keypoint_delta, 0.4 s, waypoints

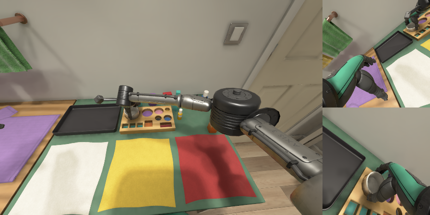R -153 452 434, -2 100 5, -10 -5 99, 69, tips 15 4 125, 23 88 126, 6 87 125, -10 43 56, -22 41 51. L -453 272 142, -1 100 -1, 9 -1 -100, 96, tips 15 12 123, 21 -106 124, 4 -106 125, -13 -107 122, -28 -104 102. Base. Head -5 36. Camera 1281, 1 70 72, 100 -1 0

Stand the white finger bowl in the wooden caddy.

R500500500500501494499500506t500496500i500504500m500503500r500500500l501499501 L500500500 E500500
